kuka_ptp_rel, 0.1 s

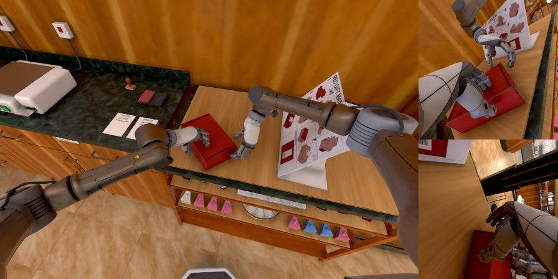R joints 59 40 -67 76 110 -80 -150, 622 -140 72, 20 49 -85, -98 8 -18, 74, tips 11 5 134, 25 96 135, 6 96 135, -11 97 131. L joints 33 37 -57 106 41 -35 8, 604 21 94, 17 -27 -95, -49 81 -32, 49, tips 13 -18 134, 25 -84 135, 7 -84 135, -11 -84 131. Torso joints 916. Base. Head -2 50. Camera 134 -3 721, 63 -2 -77, -4 -100 0

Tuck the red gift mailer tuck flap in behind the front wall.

R: PTP_REL {A1 1.13, A2 1.97, A3 0.90, A4 2.41, A5 1.18, A6 -1.17, A7 1.59}
L: PTP_REL {A1 0.23, A2 1.59, A3 0.69, A4 2.47, A5 0.52, A6 -1.19, A7 0.93}
L: GRIP(49.6)
